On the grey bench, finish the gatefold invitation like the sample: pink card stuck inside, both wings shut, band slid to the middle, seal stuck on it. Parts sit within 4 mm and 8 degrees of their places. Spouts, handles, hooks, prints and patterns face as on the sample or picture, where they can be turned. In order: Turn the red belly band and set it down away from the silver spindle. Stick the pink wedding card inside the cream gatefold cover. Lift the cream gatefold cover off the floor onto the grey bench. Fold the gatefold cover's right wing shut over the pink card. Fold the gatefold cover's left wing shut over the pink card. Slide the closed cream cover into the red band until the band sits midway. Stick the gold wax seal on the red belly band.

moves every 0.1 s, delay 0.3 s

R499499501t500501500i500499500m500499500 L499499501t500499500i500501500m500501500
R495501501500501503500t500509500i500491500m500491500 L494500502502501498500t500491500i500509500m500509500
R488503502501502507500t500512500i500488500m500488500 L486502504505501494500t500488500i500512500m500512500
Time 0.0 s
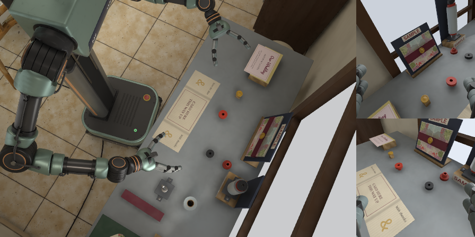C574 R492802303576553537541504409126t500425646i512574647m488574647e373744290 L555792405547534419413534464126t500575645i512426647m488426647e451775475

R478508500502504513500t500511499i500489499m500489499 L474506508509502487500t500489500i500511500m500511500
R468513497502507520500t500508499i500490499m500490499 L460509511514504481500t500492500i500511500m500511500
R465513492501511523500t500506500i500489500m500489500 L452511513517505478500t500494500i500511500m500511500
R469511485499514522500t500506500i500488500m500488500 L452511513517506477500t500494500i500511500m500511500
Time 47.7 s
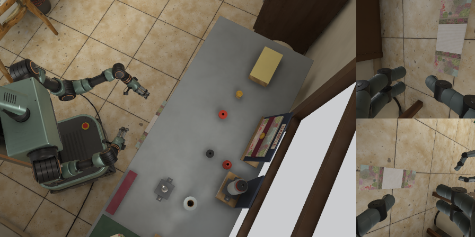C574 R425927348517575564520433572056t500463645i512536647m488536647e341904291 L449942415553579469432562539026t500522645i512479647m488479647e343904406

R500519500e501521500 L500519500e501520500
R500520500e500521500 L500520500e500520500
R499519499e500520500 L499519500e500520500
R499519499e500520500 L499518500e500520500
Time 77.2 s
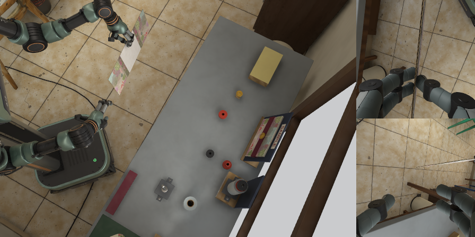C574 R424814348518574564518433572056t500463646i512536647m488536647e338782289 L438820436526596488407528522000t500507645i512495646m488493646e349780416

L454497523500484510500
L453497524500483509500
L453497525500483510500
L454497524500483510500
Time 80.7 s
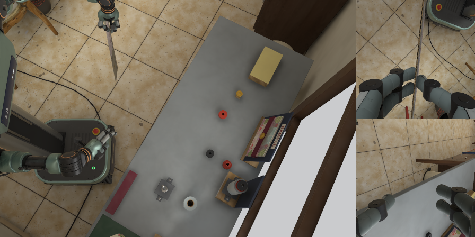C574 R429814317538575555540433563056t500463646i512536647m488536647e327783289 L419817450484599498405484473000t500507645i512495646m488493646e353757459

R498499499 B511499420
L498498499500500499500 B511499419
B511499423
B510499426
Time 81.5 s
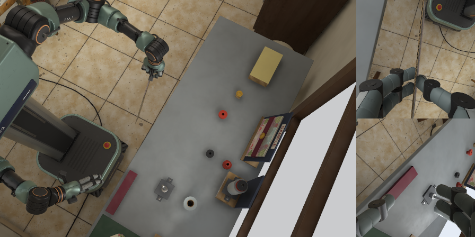C574 R417814270560575529566433535056t500463646i512536647m488536647e315782295 L473817391485599506404485523000t500507645i512495646m488493646e416757433

B506500455
B505499463
B504500470
B503500480
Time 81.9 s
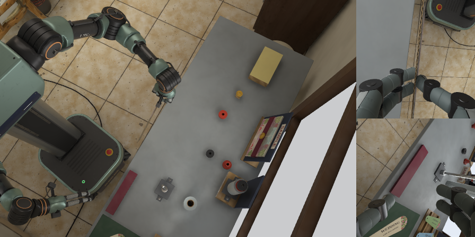C574 R406814255564575517571433522056t500463646i512536647m488536647e311782299 L484817363487599508410485541000t500507645i512495646m488493646e437757416

B502500488
L499499501
hold
hold
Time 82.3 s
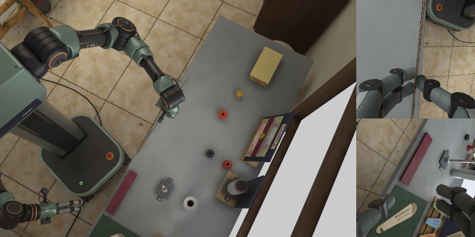C574 R400814249566574511573433515056t500463646i512536647m488536647e309782301 L488817349488599509414485549000t500507645i512495646m488493646e445757406

hold
hold
L500504500501499501500
L501509501502499503500t500483491i500518490m500515492
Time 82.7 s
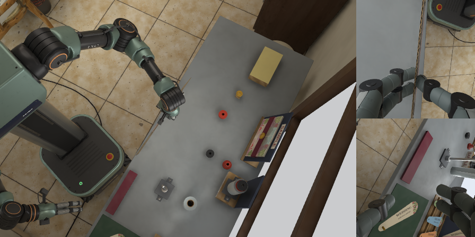C574 R399814248566575511573433515056t500463646i512536647m488536647e309782301 L488817348488599509415485550000t500507645i512495646m488493646e446757405

L502514501502499504500t500487494i500515492m500513494
L503516501503498504500t500490495i500513493m500511495
L503514500502499503500t500491496i500512494m500509496
L504509498501500501500t500492497i500511495m500508497
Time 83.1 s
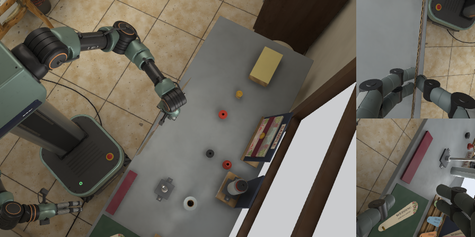C574 R400814248566575511573433515056t500463646i512536647m488536647e309782301 L488819348486598511414482549000t500507645i512495646m488493646e445760403

L508506495501500501500t500492497i500509495m500507497
L511505494502500502500t500493497m500506497
L512505493502500502500i500509496
L512506492501500502500t500494498m500505498
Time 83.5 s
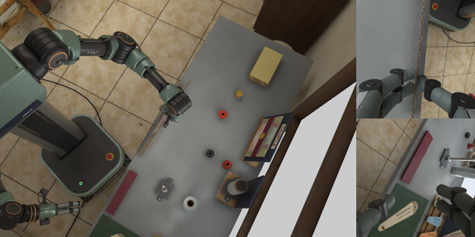C574 R400814248566575511573433515056t500463646i512536647m488536647e309782301 L490825348481597513415477547000t500509645i512495646m488493646e444765396

L511507493i500509496
L511507493i500509496
L511508494
L510509494
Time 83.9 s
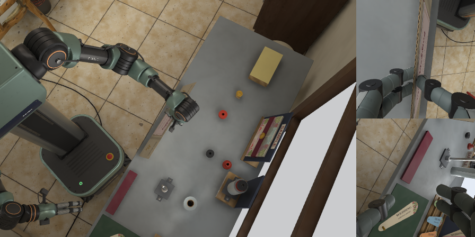C574 R400814248566575511573433515056t500463646i512536647m488536647e309782301 L496828345477596515416473546000t500509645i512494646m488493646e446769385

L507507495
L505505496
L502502498
L500500500
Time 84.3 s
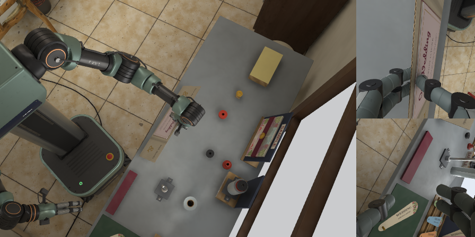C574 R399814248566575511573433515056t500463646i512536647m488536647e309782301 L501832342477596515416472546000t500509645i512493647m488492647e448770377

hold
hold
L500501500500500500500t500496499i500507497m500505498
L501503499500500501500t500499499i500502499m500502499
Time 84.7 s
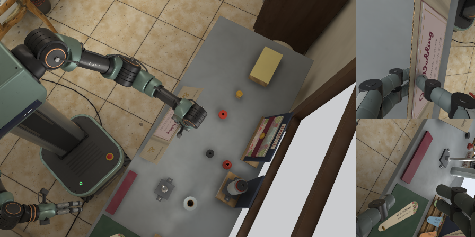C574 R399814248566575511573433515056t500463646i512536647m488536647e309782301 L503834341477596515416472546000t500509645i512493647m488492647e449770374

L502505498t500501500i500499500m500499500
L503506498499500501500t500502500i500498500m500498500
L503506498t500504500i500497499m500497499
L503506497499499500500t500505500i500497499m500497499
L503507497t500513500i500487499m500489499
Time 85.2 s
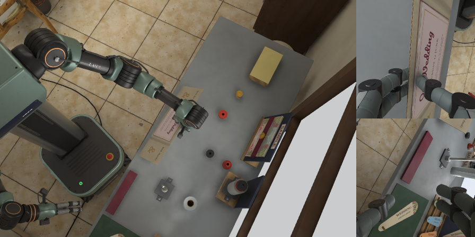C574 R400814248566575511573433515056t500463646i512536647m488536647e309782301 L504836341476596515416471546001t500509645i512492648m488491647e450769372

L503509498500500500500t500519500i500481499m500482500
L503510498t500522500i500478500m500478500
L503510499500500500500t500515500
L502510498
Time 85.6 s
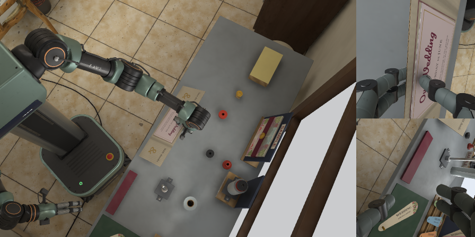C574 R400814248566575511573433515056t500463646i512536647m488536647e309782301 L505839340475596514416471546013t500516645i512486647m488486646e451769369

L501511499
L500510499m500499500
L500510499
L500511499
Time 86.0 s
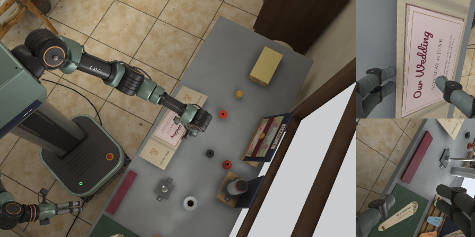C574 R400814248566575511573433515056t500463646i512536647m488536647e309782301 L507844339474596514416470546053t500536645i512466647m488466647e453768364

L500510499
L501506499500500499500
L502502499499500498500
L502500499499500498500
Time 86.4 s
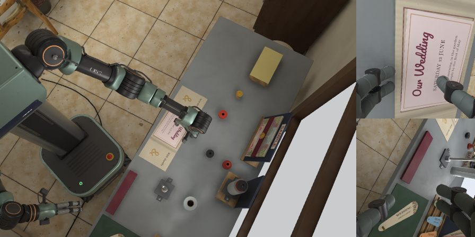C574 R399814248566575511573433515056t500463646i512536647m488536647e309782301 L508849339474596514416470546056t500537645i512465647m488464647e454767360

L502499499499500498500
L502498499499500498500
L502498499499500498500
L502498499
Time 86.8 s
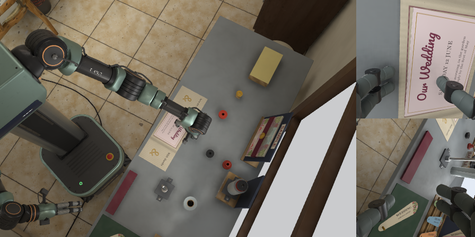C574 R400814248566575511573433515056t500463646i512536647m488536647e309782301 L509852338476596513416472546056t500537645i512465647m488464647e454767359

L501498499499500499500
L500499499
hold
hold
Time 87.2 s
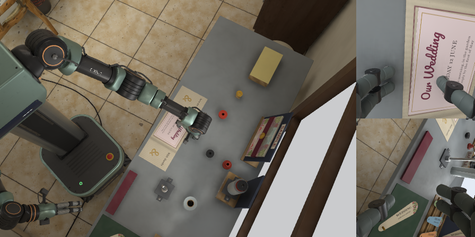C574 R400814248566575511573433515056t500463646i512536647m488536647e309782301 L510852338478597512415475546056t500537645i512465647m488464647e454767359

hold
L497499500499500498500
L494501499498501496500
L491502500498501495500
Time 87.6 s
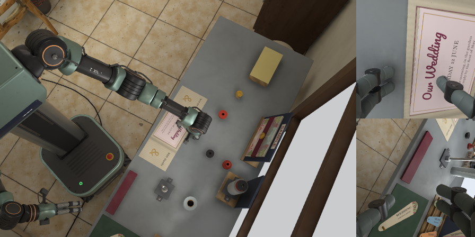C574 R400814248566575511573433515056t500463646i512536647m488536647e309782301 L510852337478597511415476547056t500537645i512465647m488464647e454767359

L489502501498500495500
L487501503498500497500
L486500506
L486500507500500500500
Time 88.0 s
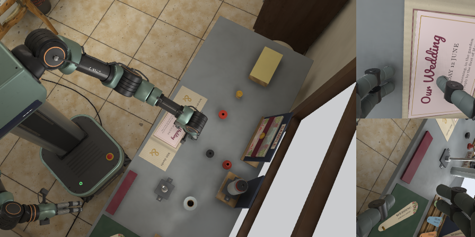C574 R399814248566575511573433515056t500463646i512536647m488536647e309782301 L508852337484598509414482548056t500537645i512464647m488464647e450770364

L486500508
L485500508
L485500508
L486500508
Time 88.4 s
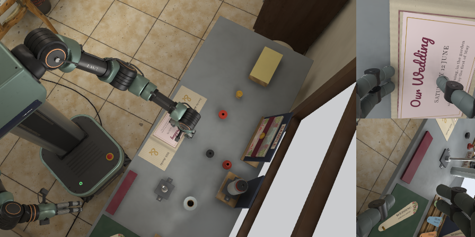C574 R399814248566575511573433515056t500463646i512536647m488536647e309782301 L503853339487599508414485548056t500537645i512464647m488464647e445773372

L486500508500499500500
L485500508
L486500508
L489500506
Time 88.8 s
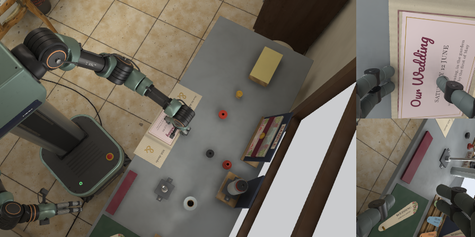C574 R399814248566575511573433515056t500463646i512536647m488536647e309782301 L497853342487599508414485548056t500537645i512464647m488464647e441774378

L492498504
L496492502
L500483500
L500473500
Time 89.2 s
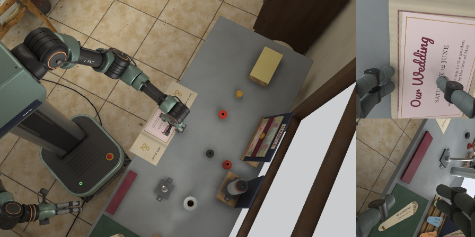C574 R399814248566575511573433515056t500463646i512536647m488536647e309782301 L492853345487599507413485548056t500537645i512464647m488464647e437774384

L497468500
L497478501
hold
hold
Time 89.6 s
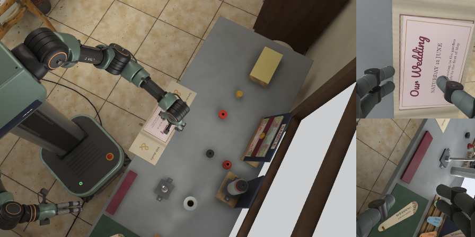C574 R400814248566575511573433515056t500463646i512536647m488536647e309782301 L492844345487599508413485548056t500537645i512464647m488464647e438773388

hold
hold
hold
R498500499504503499500t500501500i500499500m500499500 L494497494496502498500t500492500i500509500m500508500
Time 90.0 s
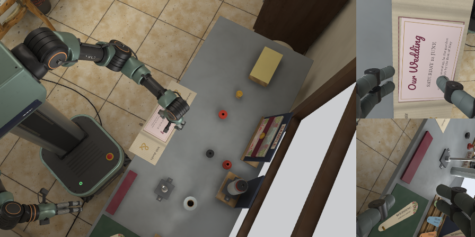C574 R400814248566575511573433515056t500463646i512536647m488536647e309782301 L492841346486599507413485548056t500537645i512464647m488464647e439771391

R497502496509506499500 L488496486492504495500t500488500i500512500m500512500
R495504492516510498500 L479495474486508490500t500488500i500512500m500512500
R494505490522514497500 L471494464480511487500t500492500
R493506488526516496500 L466492458476513486500t500496499i500504499m500503499
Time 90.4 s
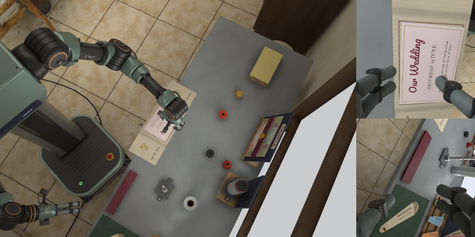C574 R400814248566574511573433512056t500463646i512536647m488536647e308783300 L491841345487599505414486549053t500536645i512466647m488465647e438771392

R493507488527517495500 L466492457474514485500t500497500i500503500m500503500
R494507488528518496500 L466494456473514484500m500501500
R494507488528518496500 L467494456474514484500t500496499i500503499m500503499
R494507488527517496500 L467494457474514485500t500500501i500501500m500500501
